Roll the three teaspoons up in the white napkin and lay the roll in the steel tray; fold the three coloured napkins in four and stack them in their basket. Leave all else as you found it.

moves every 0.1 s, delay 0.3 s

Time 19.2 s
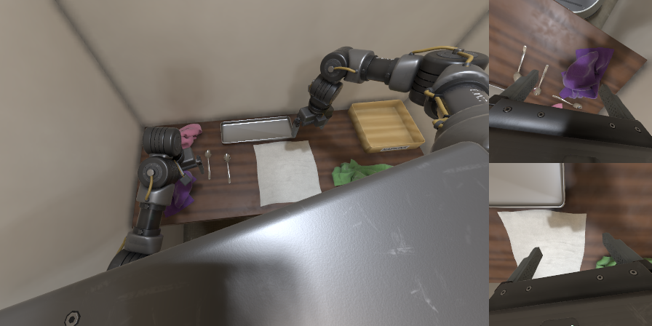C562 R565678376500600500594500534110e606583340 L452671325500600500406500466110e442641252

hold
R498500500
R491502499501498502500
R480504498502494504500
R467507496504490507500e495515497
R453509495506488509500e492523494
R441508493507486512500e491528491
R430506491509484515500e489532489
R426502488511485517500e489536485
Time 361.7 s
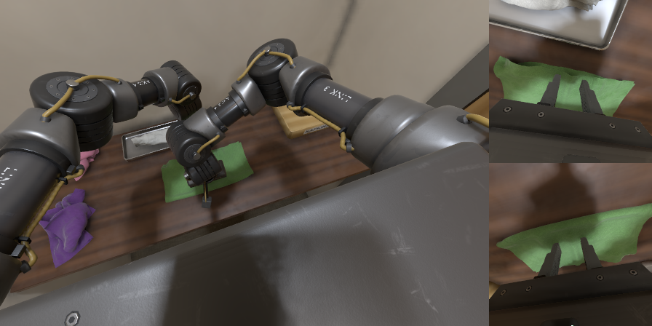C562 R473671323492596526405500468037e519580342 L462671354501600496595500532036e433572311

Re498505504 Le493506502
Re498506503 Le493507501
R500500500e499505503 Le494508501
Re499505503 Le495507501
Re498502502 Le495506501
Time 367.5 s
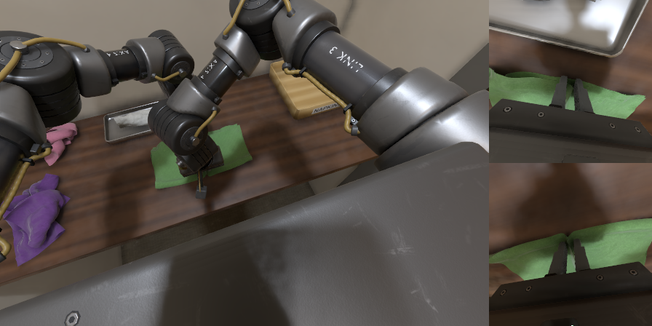C562 R472653324491596526405500468014e512554343 L462654355501600496595500532012e428559313

L499504500499500500497
R500503500500500500497
hold
L499503500
hold
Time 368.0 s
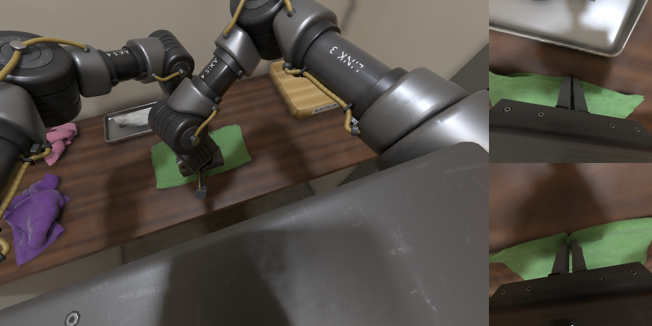C562 R472653324491596525405500468002e513554344 L462654355501600496595500532002e428559313

L499504500
hold
hold
L499503500
R500504501
hold
R500503500 L499504500
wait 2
R500500500500500499497 L499501500500500500497
R500496500 L499497500
R500491500 L499492500
R500486500500500500504 L500486499500500500504
R500484500 L501484499
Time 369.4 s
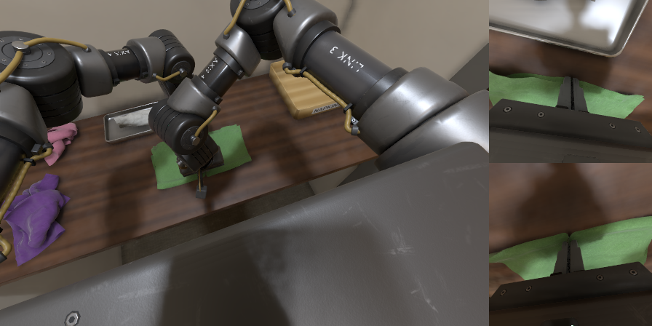C562 R472653323492596525405500468002e512553343 L462654354502600496595500532002e428559313

R500484500 L500484499
R500485500 L499485500
R499484500 L500485500
R500485500e498480497 L500485500
R500485499e498473496 L500484500501500501500
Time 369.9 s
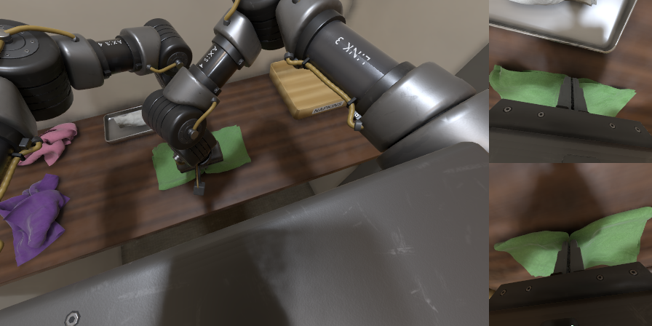C562 R472646323492596525405500468002e513547343 L462647354501600496595500532002e426554312

R500487499e498479496 L500488499
R500491500e500488498 L500492499e501490499
R500495501 L500495500
hold
hold
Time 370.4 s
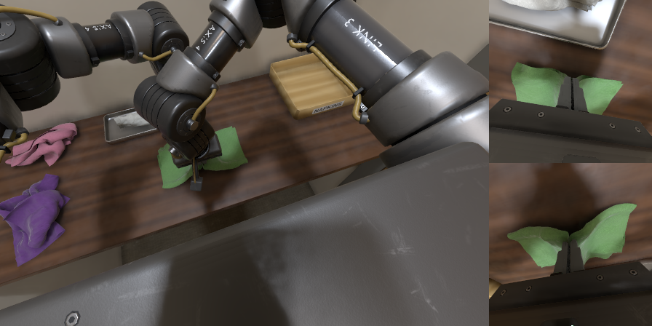C562 R472639323492596525405500468002e512538342 L462640354501600497595500532002e425548312

hold
L500500500
R500499499 L500499500
R500493500500499500500 L500493500500499500500
R500486500500498500500 L499485500500498499500
R501478501500497499500 L499476500500497499500e495477497
R501472500500497499500 L498470500500497499500e495472496
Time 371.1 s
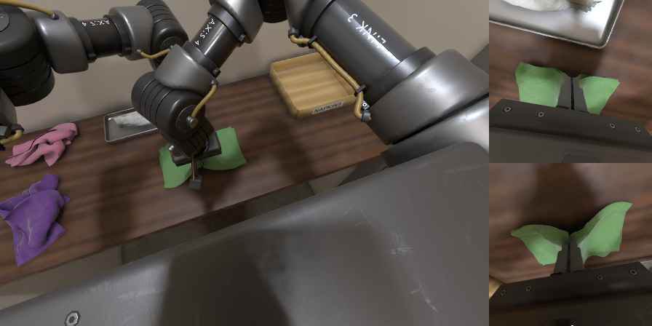C562 R472638323492596525405500468002e513536342 L462639354501600497595500532002e425547312

R502468501500496499500 L497466500500496499500
R503469501500495499500 L497468500500495499500e493474494
R504474503501492498500 L497472501501492498500e492477494
R504478504502489498500 L496477501502489498500e487482493
R504481506503486498500 L494481501502486497500
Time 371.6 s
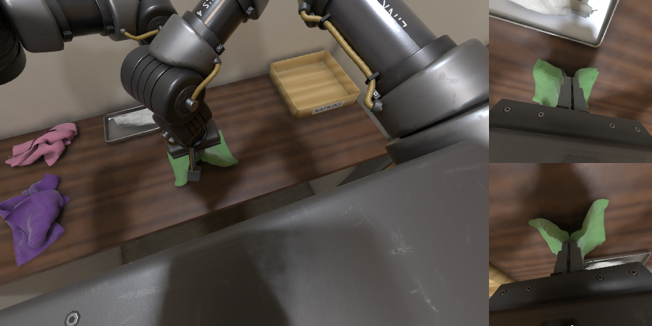C562 R473625324491596525408501462002e517525341 L461625354503600497592498538002e422535310

R505484508503485497500 L493484501503485497500
R506486511503486497500 L493486502503485497500
R507487513502486497500 L492486502503486498500
R508488513502485497500 L493487502502486498500
R508488514503485497500 L492488501502485497500
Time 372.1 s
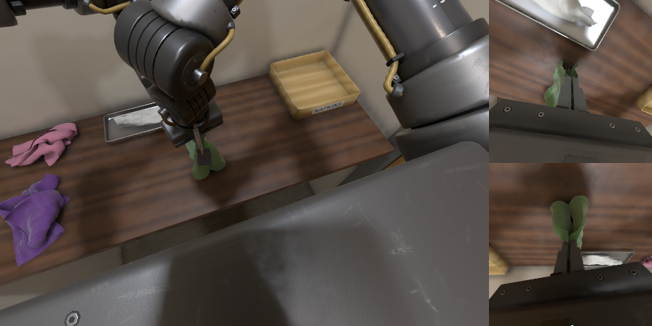C562 R475614327490596527418507443002e523517341 L458614355507600503582493557002e414529307

R507489515503486498500 L493490501503485497500
R506490515503486498500 L493491501503486497500
R506491516503485497500 L494492501503486498500
R505492515503485497500e516493502 L495492501502485497500
R505493515503486497500 L497493501502485497500
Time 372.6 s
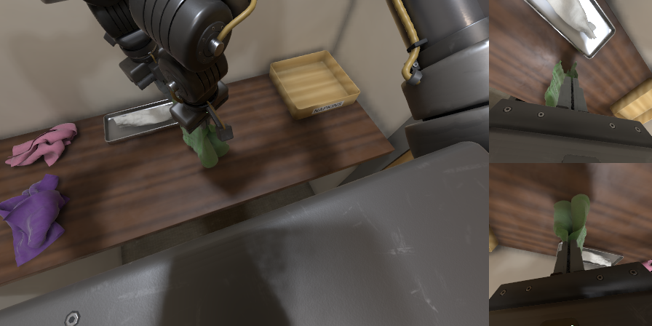C562 R479608334487595528436513425002e533513344 L454608356510599510564486576002e406528304

R504493515503486496500 L497493500503486496500
R503493514503486496500 L498493500503486496500e489494493
R502493515503486496500 L497494500503486495500e490490492
R502494516503486496500 L498494500502486496500e491492493
R503494516502486495500 L498494500503486496500
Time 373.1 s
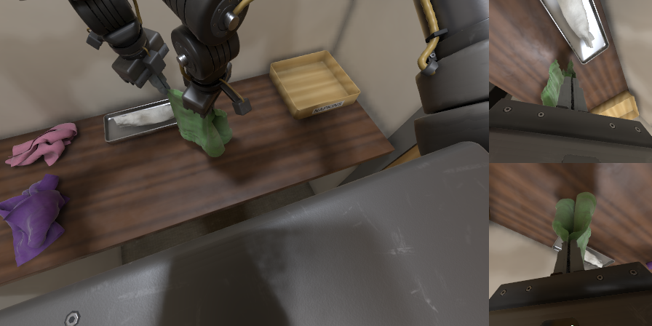C562 R481604342485595529458521412002e540510345 L452604356513598517542479588002e400527301

R502494517503486495500 L498494500503486496500
R501495517503486496500 L498495501503486495500
R500496518503486496500 L498495501502486495500
R501496518503486496500 L499496500502486496500
R501496519503485496500 L499497501503486496500
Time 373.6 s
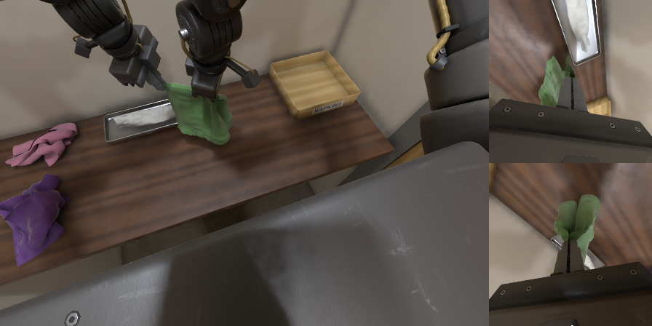C562 R482601351485594530486528405002e545509345 L451601356515595526514472595002e395526298

R500497519503486496500 L500498501503486496500
R500499515502489497500 L500498501502489496500
R499499511501492498500 L499499500501492497500
R500499505501496499500 L499500500501496499500
hold
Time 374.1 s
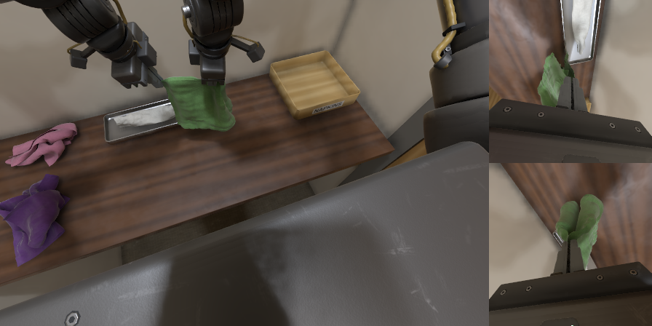C562 R483600360485594531509532406002e548510346 L450600357515593533490468594002e392527297

hold
R500500500
hold
hold
hold
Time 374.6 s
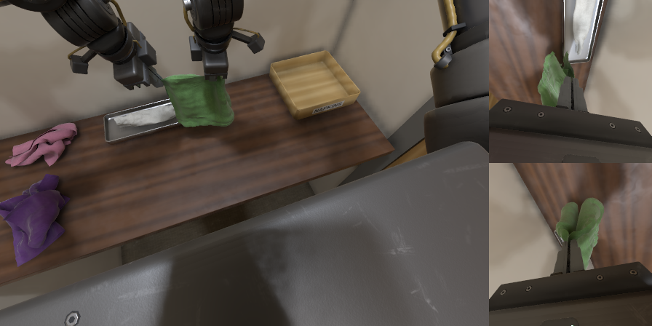C562 R483600362484594531514533407002e549510346 L450600357514593535485467593002e392528297

hold
hold
hold
hold
hold
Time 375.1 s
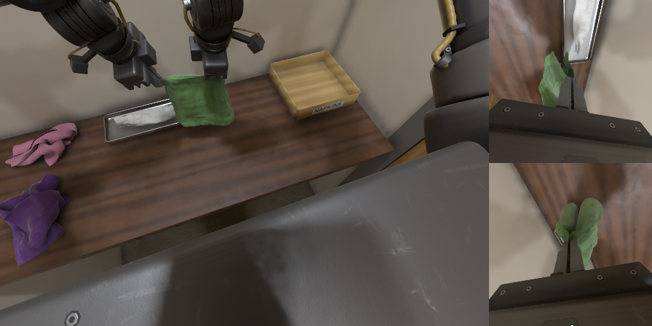C562 R483600362484594531514533407002e549510346 L450600357514593535485467593002e392528297

hold
hold
hold
hold
hold
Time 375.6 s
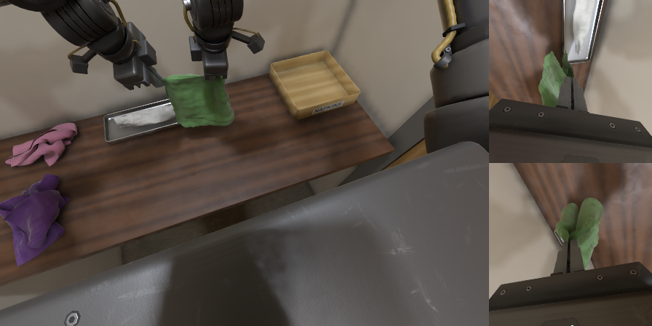C562 R483600362484594531514533407002e549510346 L450600357514593535485467593002e392528297

hold
hold
hold
hold
hold
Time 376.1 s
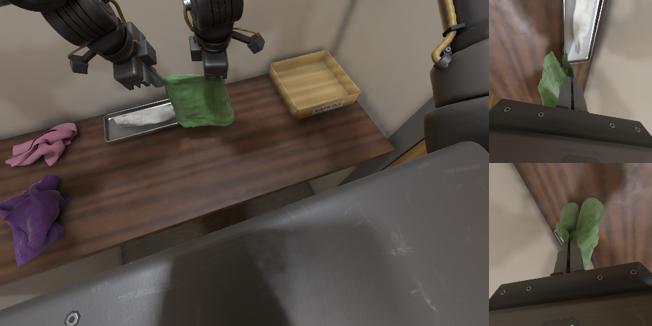C562 R483600362484594531514533407002e549510346 L450600357514593535485467593002e392528297

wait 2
R504500502498498498500 L505500499498498499500
R509500504496495496500 L510500499497495497500
R515500508495492495500 L516499500495492495500
R518499510494491494500 L521499500493491494500
R520499511493490493500e510497500 L523500499492490493500
R520499511492490492500e506497499 L523500499492489493500
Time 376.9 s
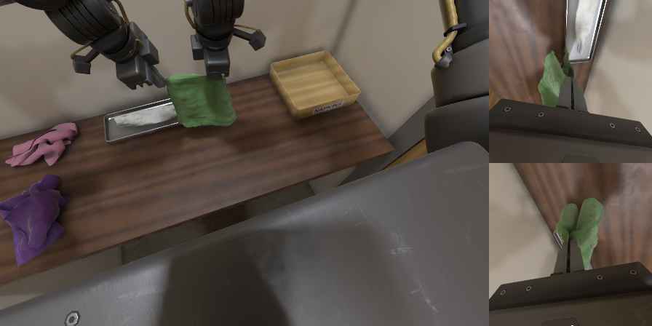C562 R485600363486595527520529406002e552510347 L453600357515593533480470593002e395528298

R519500511492490492500e504498499 L523500499493490493500
R518500511493490492500 L523500499493490493500
R518500511493490493500 L523500500493490493500
R519500511493490493500 L524500499492490493500
R519499511493490492500 L525500499492490493500
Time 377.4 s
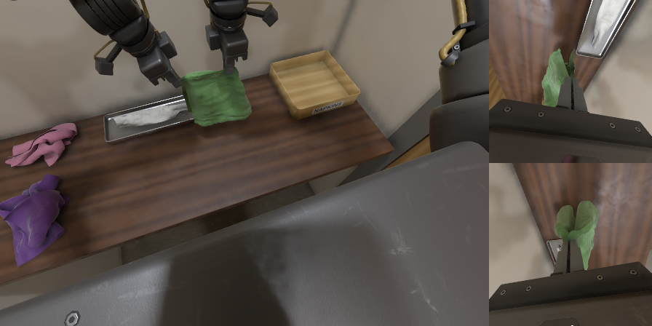C562 R495600369495599512539513409002e555509347 L465599356522595524461486591002e403530303

R518499511493489492500 L525500499492489492500e514503506
R517500510493489492500 L524499500493489492500e513505506
R518500510492489492500 L524499500493489493500e514506506
R518500510492490492500 L525500500493490493500
R518500510493490492500 L525500500492490493500
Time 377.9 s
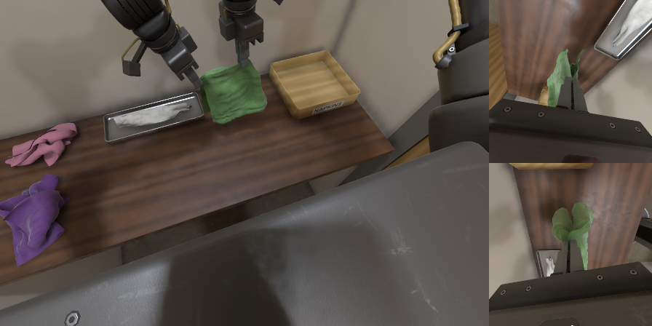C562 R504599374507600500556496417002e550509346 L477600356530594515444505583002e410533306

R517500509493490492500 L525499501492490493500
R516500509493490492500 L524499501493490493500
R513500507494492494500 L519500500495492494500
R509500505496494496500 L514500500496494496500
R505500503498496497500 L508499500
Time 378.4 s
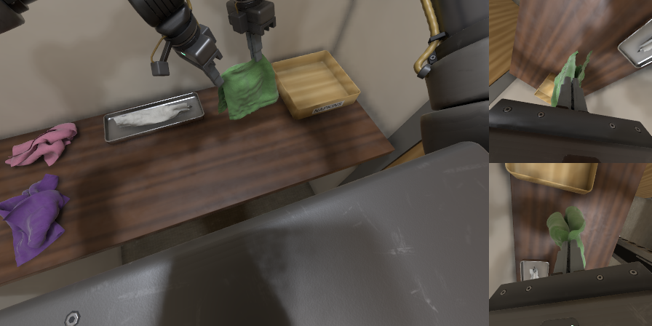C562 R513599379521597489568477430002e539511344 L490599356539592509432523569002e418537310

L503500499499499499500
hold
L499500500
hold
R501500500
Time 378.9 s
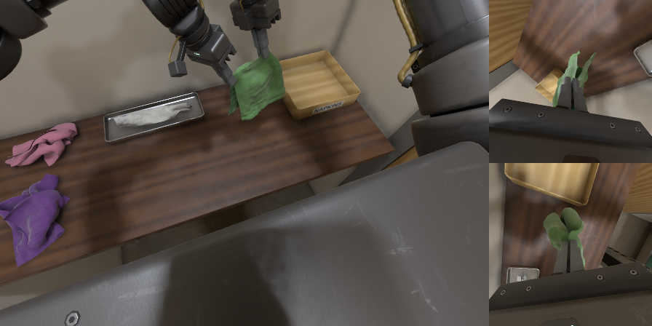C562 R516599381528595486572470437002e535512344 L495600356543590507428529563002e419539310

hold
B501500497
B504500486
B507500471
R502500501 L502500501 B511500455
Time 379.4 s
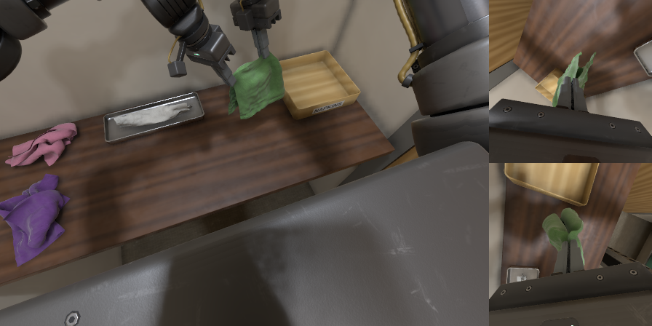C562 R516599381528595486572470437002e535512344 L495599357543590507428530563002e420539311

B515499443
R504501501 B518499433
L501500500 B519499427
L501500500 B519499425
B519499426
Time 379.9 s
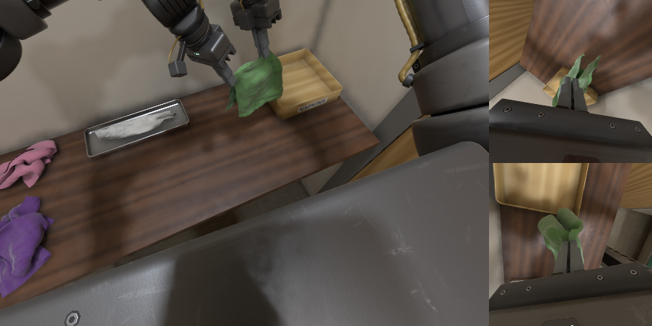C562 R517599381528595486572470437002e538512344 L495599357544590507428530563002e422539314

B519499428
B517499436
B513499448
R499499499 B510499461
R498498498 L498498497 B506500476
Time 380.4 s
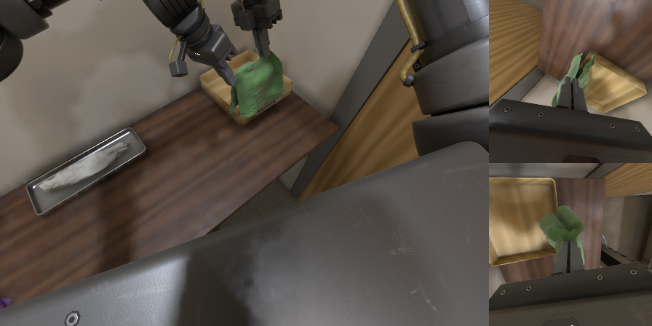C562 R517599381528595486572470437002e538512344 L496599357543590507428530563002e422539313

L497499498
R497499499
hold
L499499499
hold
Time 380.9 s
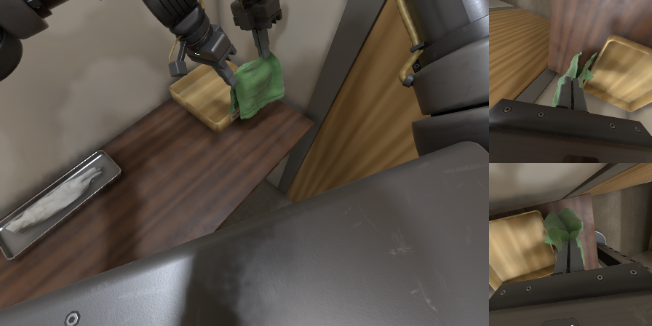C563 R517599381527595486572470437002e535512344 L495600357543590507428529563002e420539310

hold
hold
hold
hold
hold
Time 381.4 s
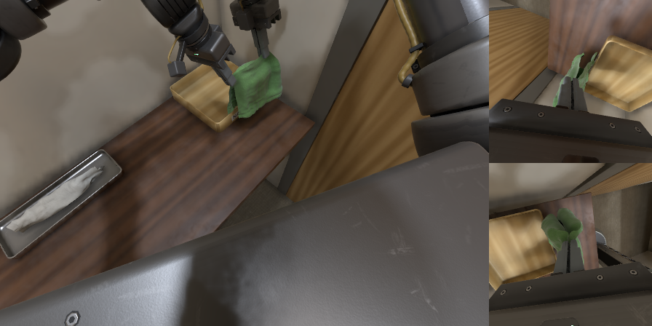C563 R516599381528595486572470437002e535512344 L495599356543590507428530563002e419539310

hold
hold
hold
hold
hold
